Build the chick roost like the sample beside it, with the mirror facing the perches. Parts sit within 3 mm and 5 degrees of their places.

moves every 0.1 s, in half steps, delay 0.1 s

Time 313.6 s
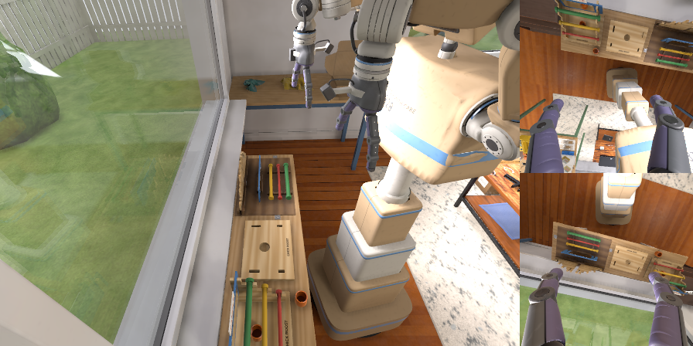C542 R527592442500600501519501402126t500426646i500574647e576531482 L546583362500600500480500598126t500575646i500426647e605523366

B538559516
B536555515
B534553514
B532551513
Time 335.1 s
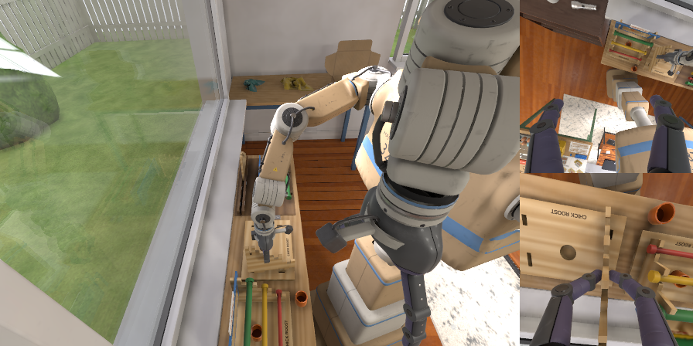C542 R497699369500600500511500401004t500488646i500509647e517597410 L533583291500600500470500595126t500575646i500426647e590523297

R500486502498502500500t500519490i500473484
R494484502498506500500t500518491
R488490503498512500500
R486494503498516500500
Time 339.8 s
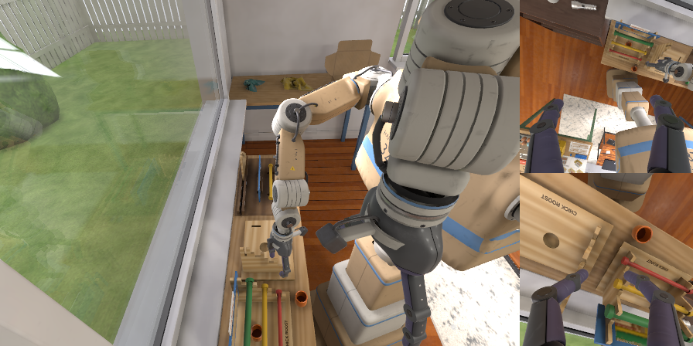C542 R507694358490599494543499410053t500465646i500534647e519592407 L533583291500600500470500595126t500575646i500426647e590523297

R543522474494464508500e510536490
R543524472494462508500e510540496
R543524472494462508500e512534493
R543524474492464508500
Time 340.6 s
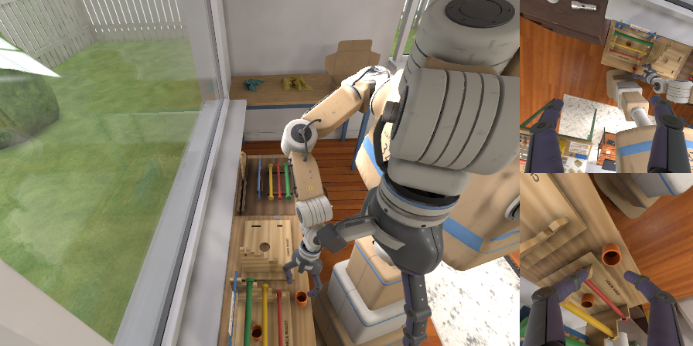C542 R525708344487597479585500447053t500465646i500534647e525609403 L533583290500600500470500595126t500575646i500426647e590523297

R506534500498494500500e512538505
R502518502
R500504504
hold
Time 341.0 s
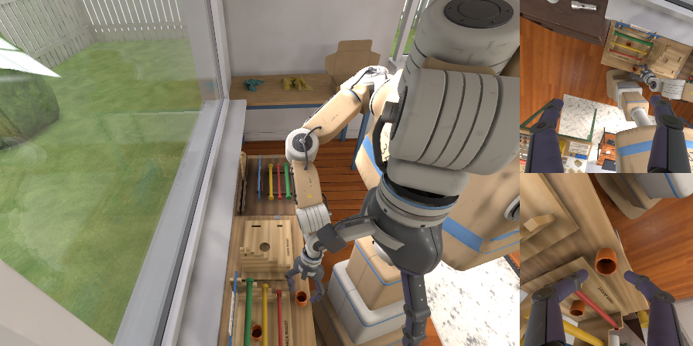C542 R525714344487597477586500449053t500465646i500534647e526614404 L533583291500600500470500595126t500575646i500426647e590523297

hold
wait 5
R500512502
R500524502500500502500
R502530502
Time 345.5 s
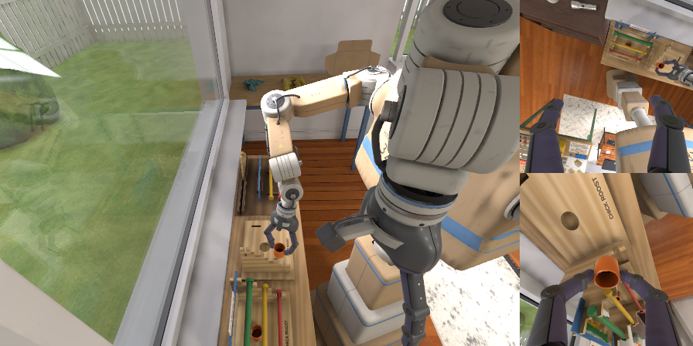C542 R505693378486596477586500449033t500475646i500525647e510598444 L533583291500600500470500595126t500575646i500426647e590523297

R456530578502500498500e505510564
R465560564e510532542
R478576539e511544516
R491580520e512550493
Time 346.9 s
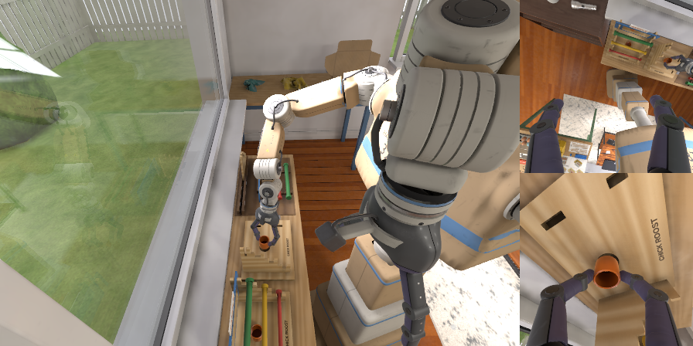C542 R496715395488597478586499449033t500475646i500525647e513610451 L533583291500600500470500595126t500575646i500426647e590523298

hold
hold
R504500500
R504504500500500502500
R502506500
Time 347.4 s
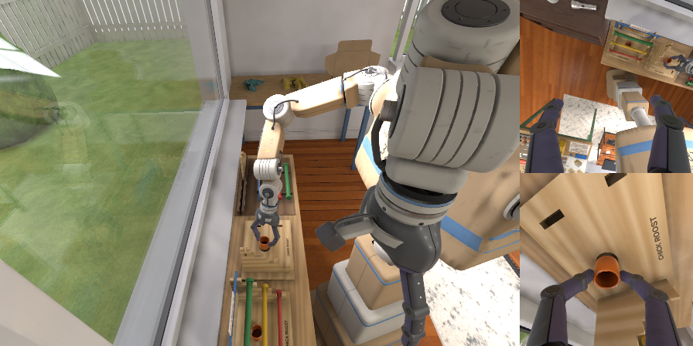C542 R496715395488597478586499449033t500475646i500525647e513611451 L533583291500600500470500595126t500575646i500426647e590523298

R502508500
R502508500
R502508500
R504512500
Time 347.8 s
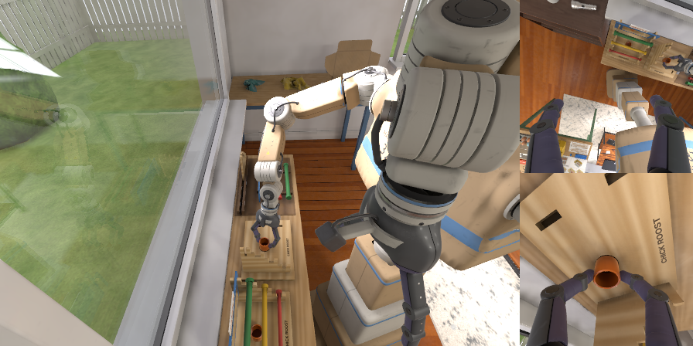C542 R496718395487597478586500449033t500475646i500525647e514612450 L533583291500600500470500595126t500575646i500426647e590523298

R504514500
R502508500
hold
hold
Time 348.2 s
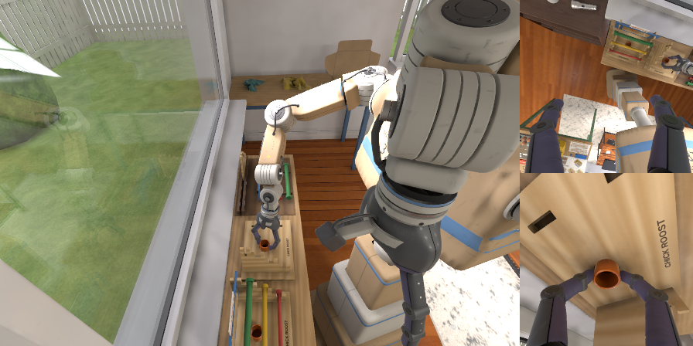C542 R496720394487597478586500449033t500476646i500525647e514614449 L533583291500600500470500595126t500575646i500426647e590523298

hold
Rt500506498i500490497
Rt500499500i500499500
Rt500498500i500502500
Rt500496500i500504500
Rt500493500i500507500
Rt500493500
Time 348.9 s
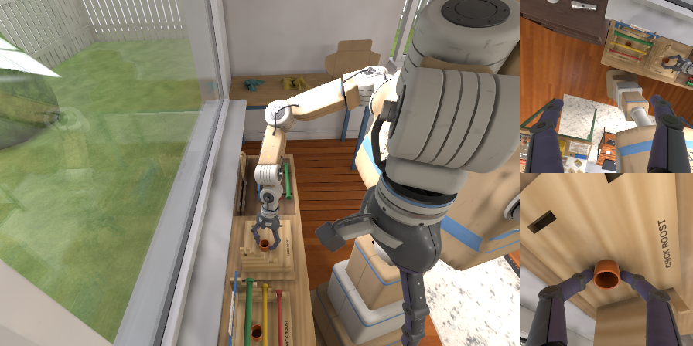C542 R496721394487597478586500449041t500471646i500529647e514614449 L533583291500600500470500595126t500575646i500426647e590523298

Rt500496500i500504500
Ri500501500
R502490500
R502474500
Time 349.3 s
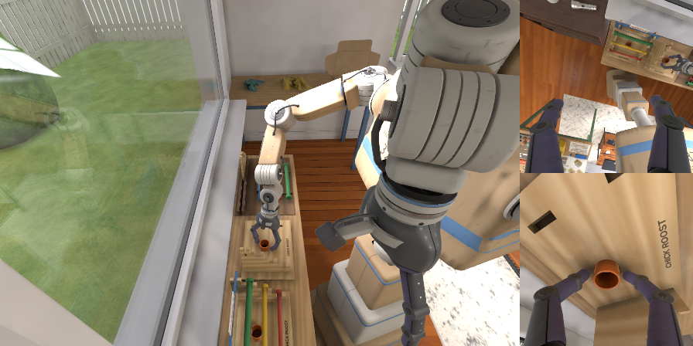C542 R496720394487597478586500449049t500467646i500533647e514614450 L533583291500600500470500595126t500575646i500426647e590523298

R500452508
R499432520502498498500
R492430544504494498500
R483444573508490496500e496448548
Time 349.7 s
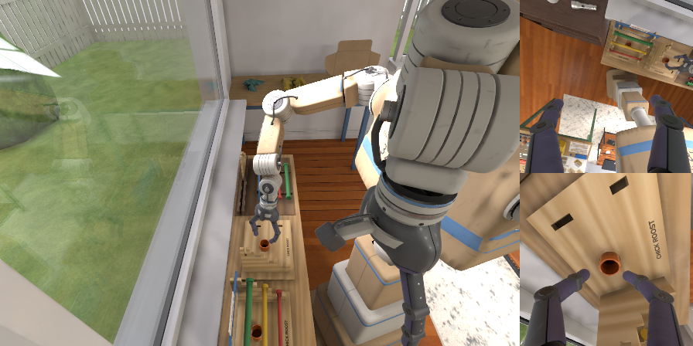C542 R495709398487597478587500450049t500467646i500533647e513608454 L533583291500600500470500595126t500575646i500426647e590523298

R478458593510486494500e503450554
R477466599510486494500e506460550
R477468603512486495500e510466550
R477468603512486495500e512466543
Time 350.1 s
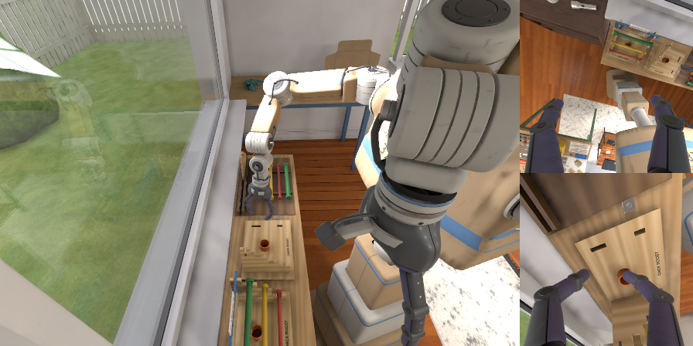C542 R490700421493599485592500460049t500467646i500533647e514596469 L533583291500600500470500595126t500575646i500426647e590523297

R477468605512486495500
R477468601512486495500
R479468599514486497500
R477466601514486497500e511486525
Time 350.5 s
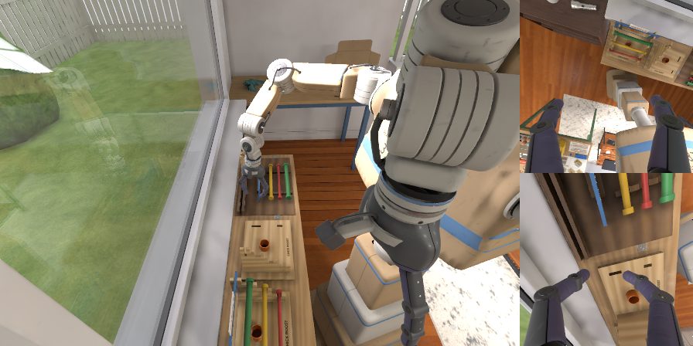C542 R485694444498600493595500470049t500467646i500533647e518589478 L533583291500600500470500595126t500575646i500426647e590523297

R477468601514486497500
R477468601512486497500
R479468599512486497500e507494512
R479468601514486497500e502498506
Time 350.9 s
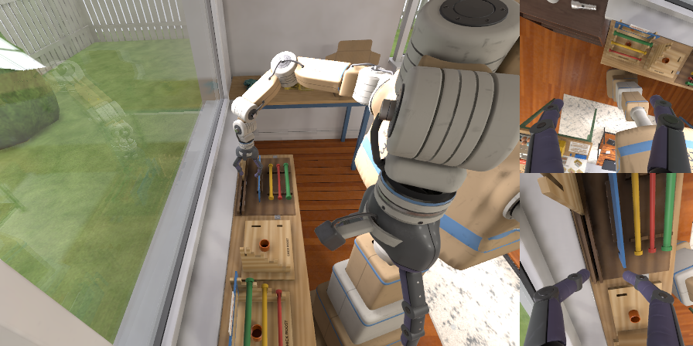C542 R480688464500600500598500479049t500467646i500533647e521587483 L533583291500600500470500595126t500575646i500426647e590523298

R479468601514486499500e502500504
R479466601514486499500
R479468599514486499500
R479468599514486499500
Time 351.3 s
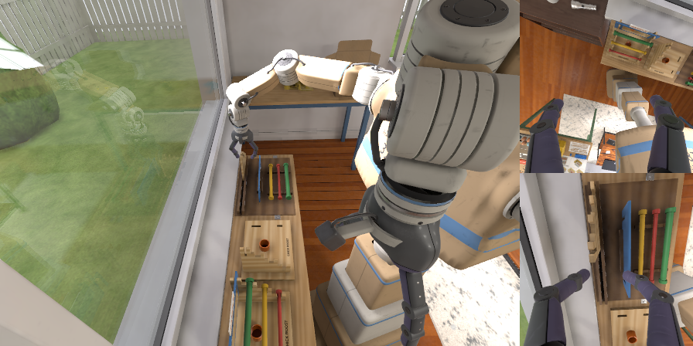C542 R474681490501599510600500491049t500467646i500533647e522586485 L533583291500600500470500595126t500575646i500426647e590523297

R482488585512488501500e487524479
R487526563510490502500e480550467
R496548540508494500500
R499542516
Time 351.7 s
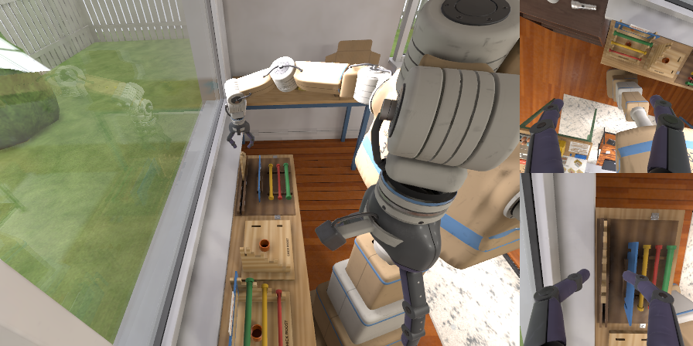C542 R471684504501599516600500497049t500467646i500533647e520591481 L533583291500600500470500595126t500575646i500426647e590523297

R502526502502498502500
R504508498
hold
hold
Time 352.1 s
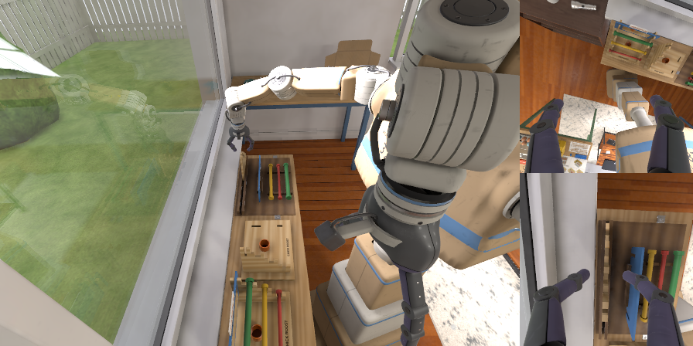C542 R470689506500599517600500499049t500467646i500533647e518597477 L533583291500600500470500595126t500575646i500426647e590523297

R506496496
R506502494t500512500i500488500
R506512492
R506528492502500500500t500502500i500497500
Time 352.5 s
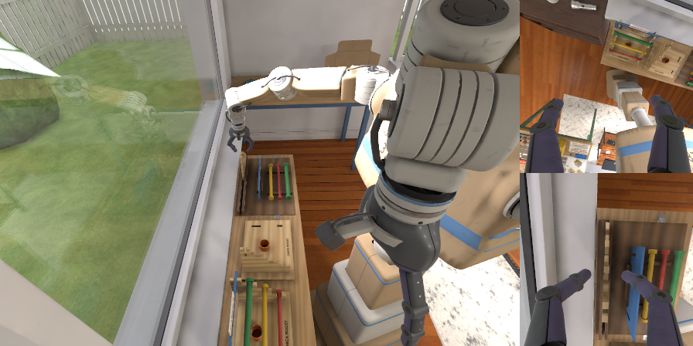C542 R470690505500598517600500499039t500472646i500528647e518597477 L533583291500600500470500595126t500575646i500426647e590523297

R506542494t500505498i500491497
R506544496t500503499i500496499
R506534498t500509498i500489497
R506518498t500511497i500486496
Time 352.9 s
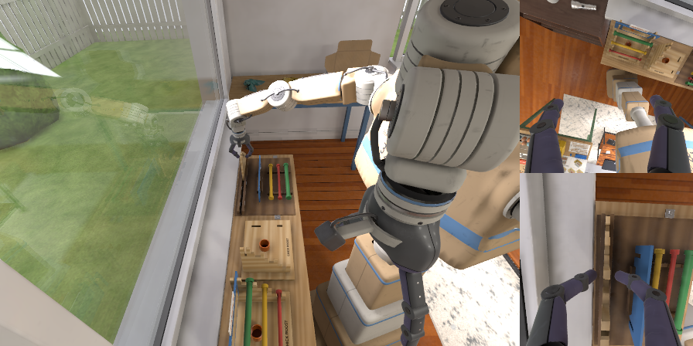C542 R470699505501598518600499499024t500479645i500520645e517606471 L533583291500600500470500595126t500575646i500426647e590523297

R506504498t500499501i500502501
hold
hold
hold
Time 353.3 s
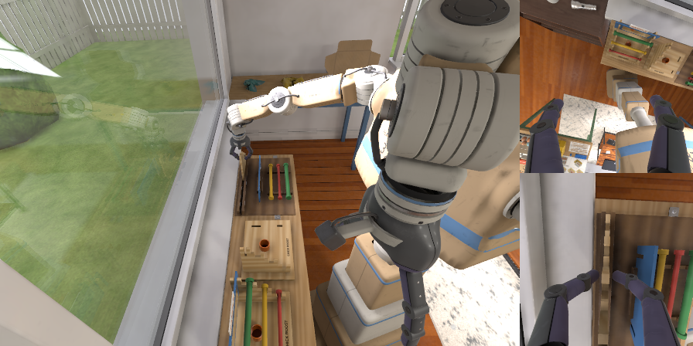C542 R470701505501598518600500499021t500480645i500518646e517610469 L533583291500600500470500595126t500575646i500426647e590523297

hold
hold
hold
hold
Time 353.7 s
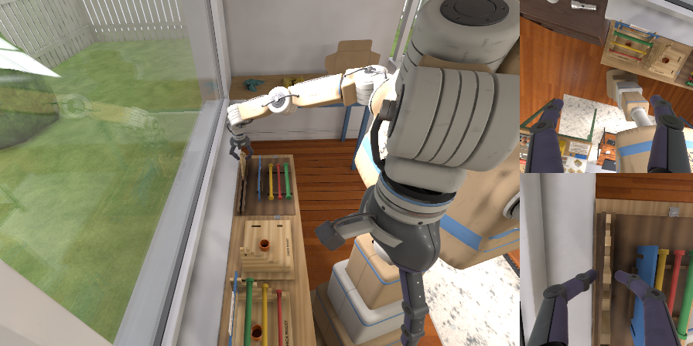C542 R470701505500598518600500499024t500479646i500520646e517610469 L533583291500600500470500595126t500575646i500426647e590523297

hold
Rt500504500i500496500
hold
Rt500504500
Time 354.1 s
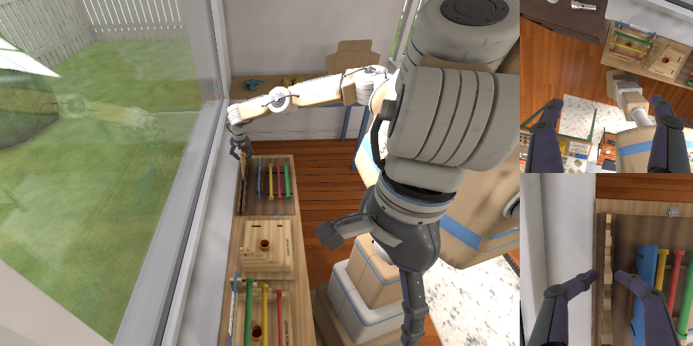C542 R470701505500598518600500499021t500481646i500519646e517610469 L533583291500600500470500595126t500575646i500426647e590523297

Rt500504500i500496500
Rt500504500i500496500
Rt500504500
Rt500504500i500496500
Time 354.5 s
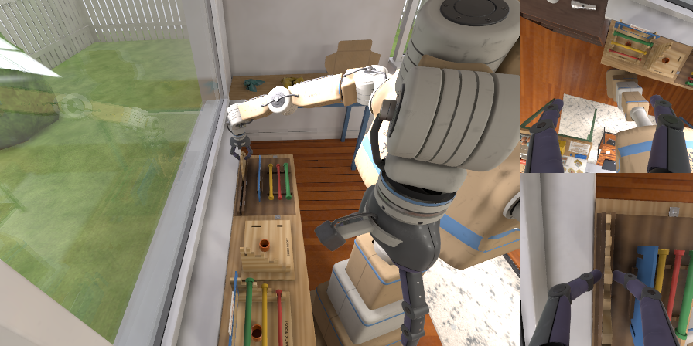C542 R470701505500598518600500499012t500486646i500515646e517610469 L533583291500600500470500595126t500575646i500426647e590523297

Rt500504500i500496500
Rt500504500
Rt500499500i500499500
Rt500506497i500490496
Rt500513493i500479490
Rt500519490i500474485
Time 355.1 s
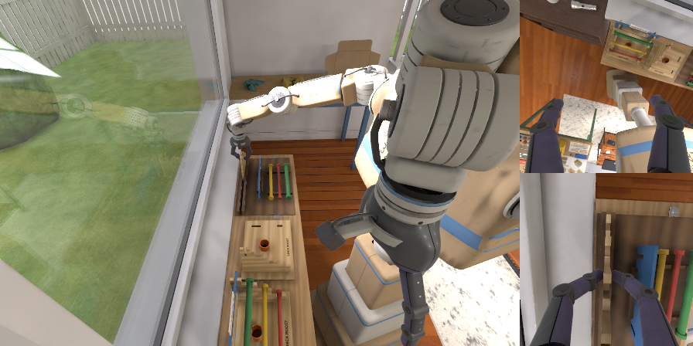C542 R470701505500598518600500499005t500489645i500511646e517610469 L533583291500600500470500595126t500575646i500426647e590523297

Ri500475486
R508488498
R508478498
R508466498
R508452498
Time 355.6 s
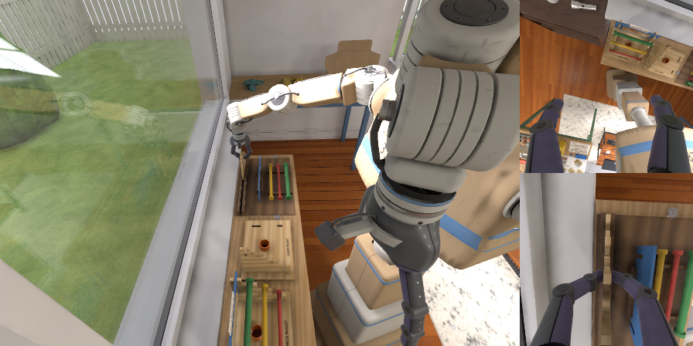C542 R470700505500598518600500499003t500490645i500510645e517608470 L533583291500600500470500595126t500575646i500426647e590523297

R508450496
R508458496
R508472496
hold
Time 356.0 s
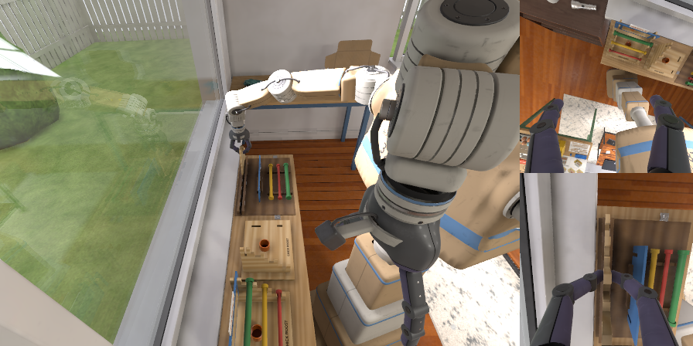C542 R470691505500598518600500499003t500490645i500510645e518599476 L533583291500600500470500595126t500575646i500426647e590523297

hold
R506494498
hold
R508486498
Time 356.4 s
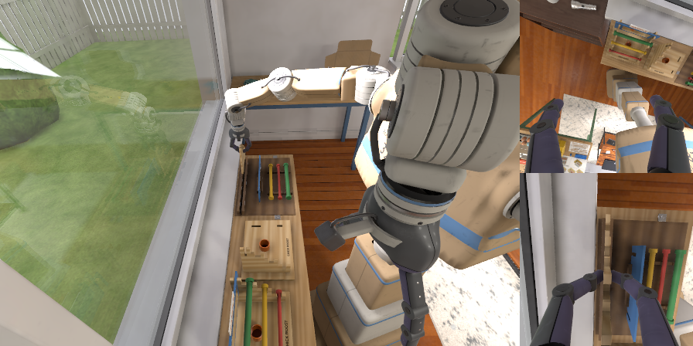C542 R470690505500598518600500499003t500490645i500510645e518598476 L533583291500600500470500595126t500575646i500426647e590523297

R508474496
R511456481500510500500
R518438457500522500500
R525440427500536500500
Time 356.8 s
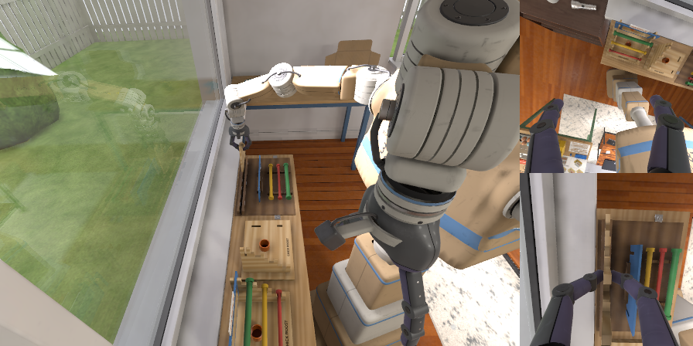C542 R470685503501598518600500496003t500490645i500510645e519594479 L533583291500600500470500595126t500575646i500426647e590523297

R531462400500552498500e492474490
R536480384498560498500e485476475 Le494504506
R536492380498562498500e480482465
R538498382498564498500e480488457
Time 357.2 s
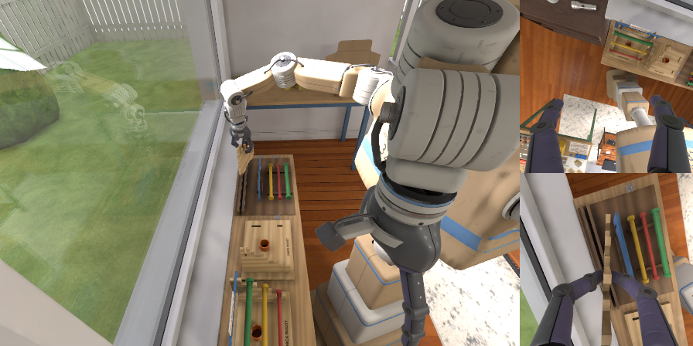C542 R476677480507598516590500456003t500490645i500510645e518585479 L533583291500600500470500595126t500575646i500426647e590523297

R540502382498564498500e480492455
R536502382498562498500e478492451
R536502382498562498500e480498449
R538500378498564498500e480502453
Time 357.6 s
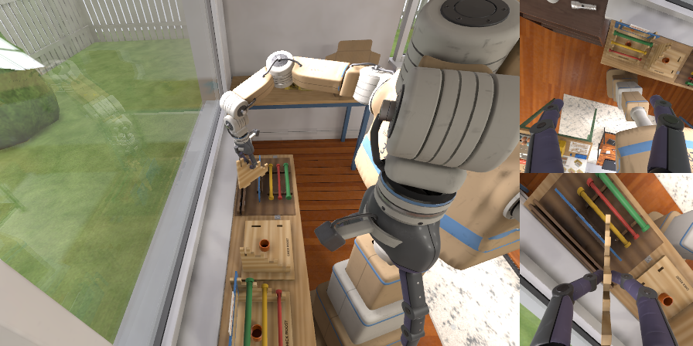C542 R483678458513598511565500424003t500490645i500510645e515583473 L533583291500600500470500595126t500575646i500426647e590523297

R538500380498564498500e484506451
R536508384498562500500e486510451
R535520392498560500500
R528542415498548500500
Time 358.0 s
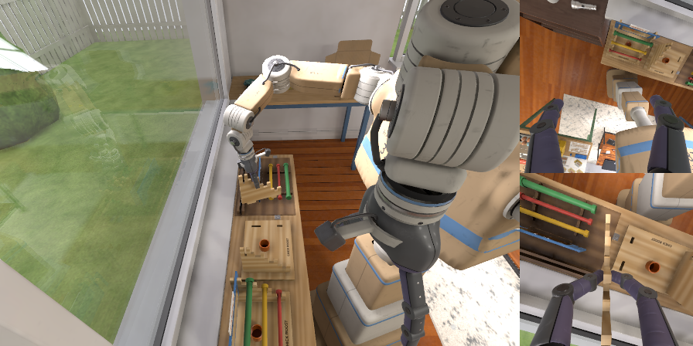C542 R490679432517598504523500403003t500490645i500510645e512584463 L533583291500600500470500595126t500575646i500426647e590523297

R517570447498528500500
R509572476498514500500
R506552492
R504526500
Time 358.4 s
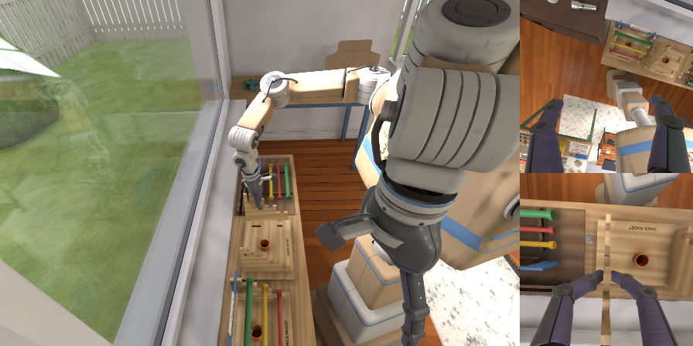C542 R493694419518598499498499400003t500490645i500510645e510596455 L533583291500600500470500595126t500575646i500426647e590523297

R504510502
R502498502500500500500
R502496500
hold
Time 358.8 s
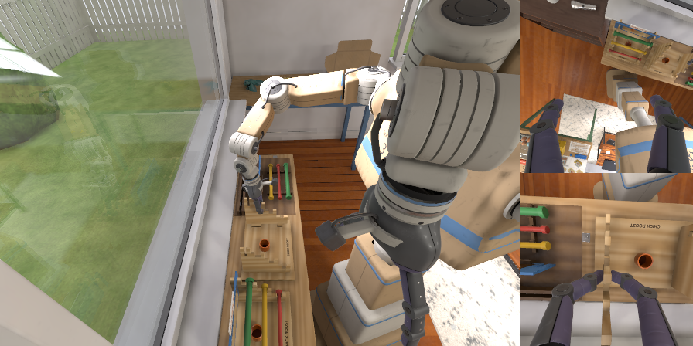C542 R493696419518598499498499400003t500490645i500510645e510597454 L533583291500600500470500595126t500575646i500426647e590523297

hold
R502502500
R502506502
R502508500
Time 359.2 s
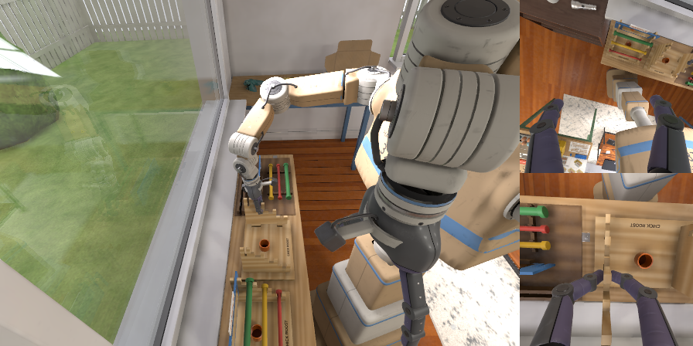C542 R493697419518598499498499400003t500490645i500510645e510598454 L533583291500600500470500595126t500575646i500426647e590523297

R504508500
R504508500
R502508500
R504510498
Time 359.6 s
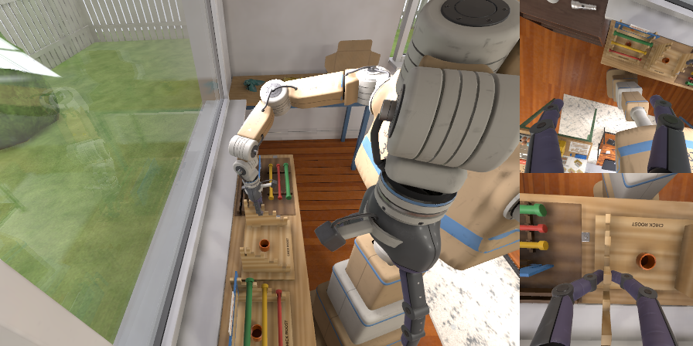C542 R493700419518598499498499400003t500490645i500510645e511599453 L533583291500600500470500595126t500575646i500426647e590523297

R504510500
R504506500
hold
hold
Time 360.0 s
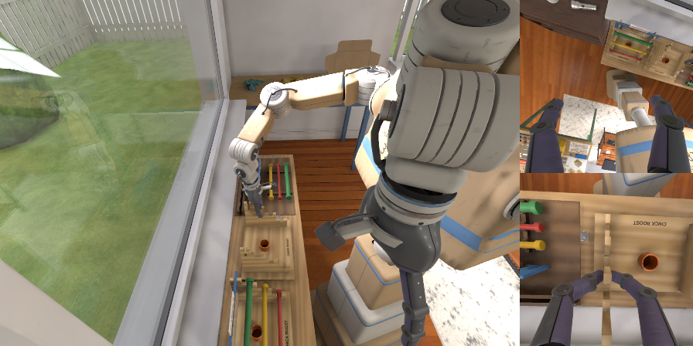C542 R493702419518598499498499400002t500490645i500510645e511601452 L533583291500600500470500595126t500575646i500426647e590523297

hold
Rt500509496i500487494
Rt500499500i500499500
Rt500498500i500502500
Rt500496500i500504500
Rt500491500i500509500
Rt500489500i500510500
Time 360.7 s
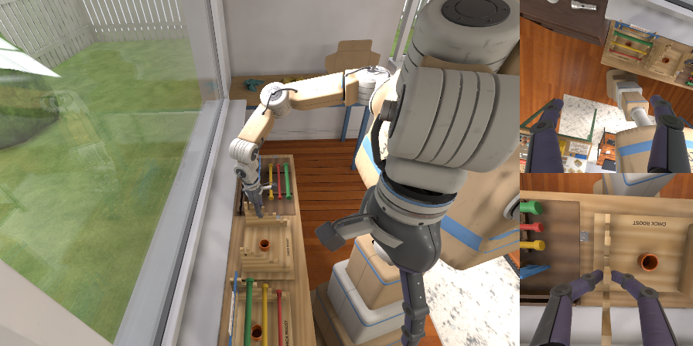C542 R493702419518598499498499400008t500488645i500512646e511601452 L533583291500600500470500595126t500575646i500426647e590523297

Rt500492501i500508501
Rt500497501i500504501
R502490500
R502478500
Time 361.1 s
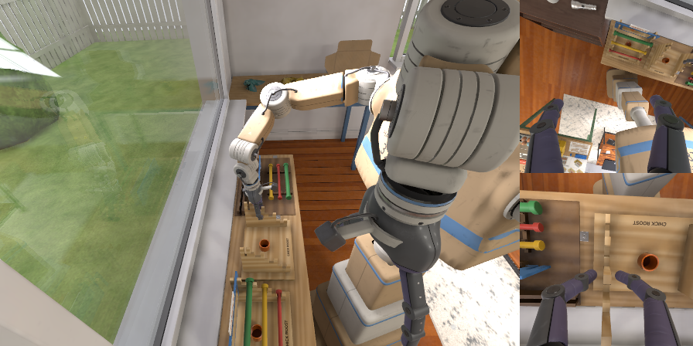C542 R493702419518598499498499400027t500478646i500521646e511601452 L533583291500600500470500595126t500575646i500426647e590523297

R504460500
R504444500
R508442510502494502500
R517452529502482502500
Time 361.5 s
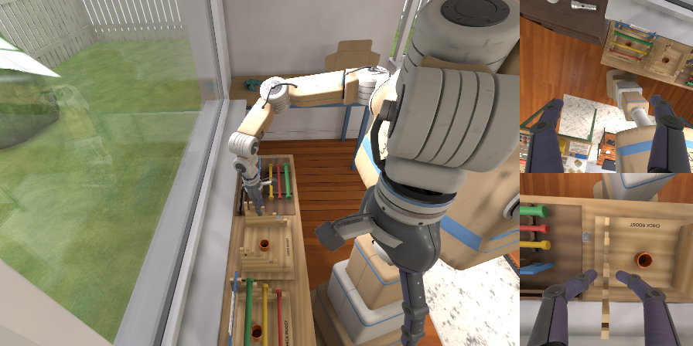C542 R493695419517598498498499400027t500478646i500522647e510596455 L533583291500600500470500595126t500575646i500426647e590523297

R524474545502470502500
R531500557502462504500e506486536
R535518566502454506500
R540528576502446506500
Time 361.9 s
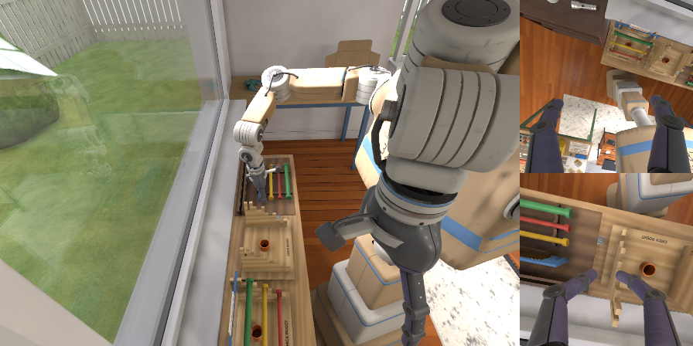C542 R497689428515599503519501402027t500478646i500522647e512591464 L533583291500600500470500595126t500575646i500426647e590523298

R542532584502442506500
R546532588500440508500
R544530584498442508500e544518578
R544532586498440508500e552520578
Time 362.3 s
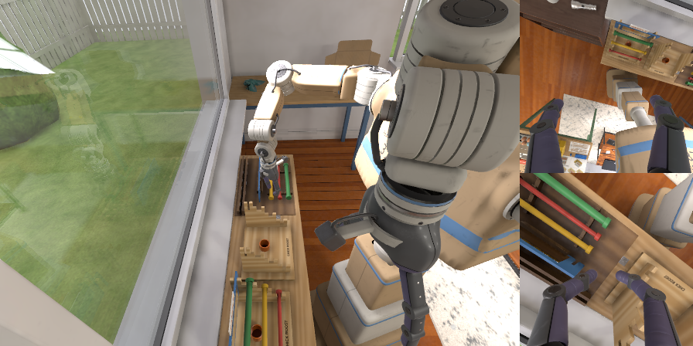C542 R506697446507599509558503418027t500478646i500522647e518592478 L533583291500600500470500595126t500575646i500426647e590524298

R544532588498440508500e562520577
R544530584498442506500e572518579
R544530586496440506500e582510576
R540530586496440506500e581500566
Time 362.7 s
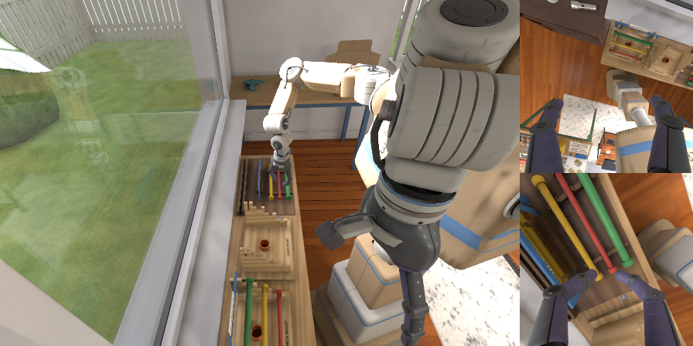C542 R516705467497600507590506456027t500478646i500522647e537597500 L533583291500600500470500595126t500575646i500426647e590523297

R538528578496444506500e575496552
R533524566496452504500e560496537
R524520547496466504500
R513520525498482502500
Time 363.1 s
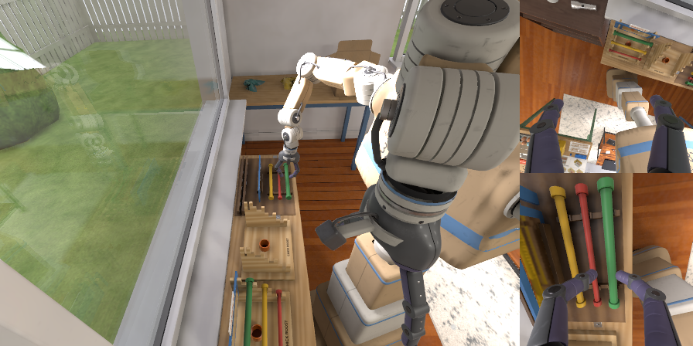C542 R524712483492600502599508493027t500478646i500522647e550596508 L533583291500600500470500595126t500575646i500426647e590524297

R506516510498492502500
R504506500
R504498500500500500500
hold
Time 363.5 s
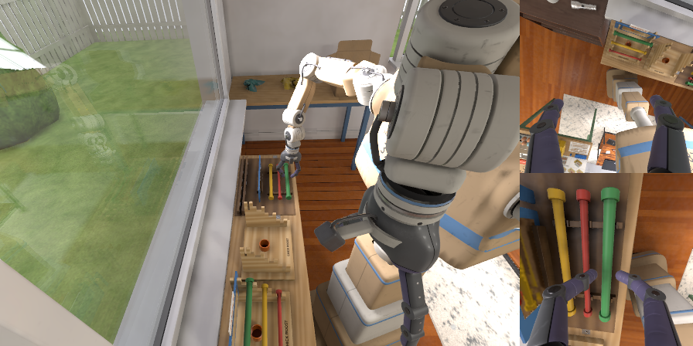C542 R525715486491600500600509498027t500478646i500522647e550597508 L533584291500600500470500595126t500575646i500426647e590524297

hold
R502510496
R502522494500498498500
R502526494
